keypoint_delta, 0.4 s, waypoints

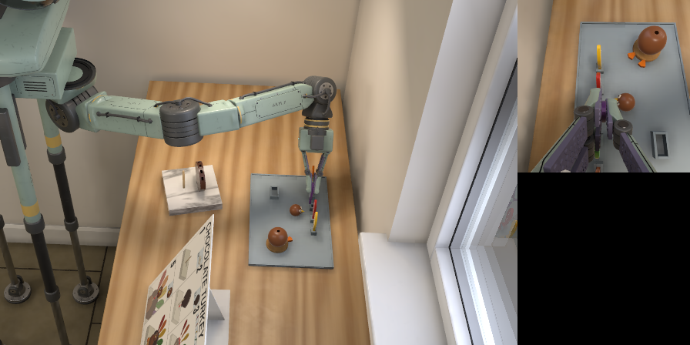R 204 1286 1297, -1 83 -55, -100 0 1, 4. Base. Camera 1377, 4 69 72, 100 -5 0

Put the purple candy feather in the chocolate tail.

R349448422494539610503538605 B500500500
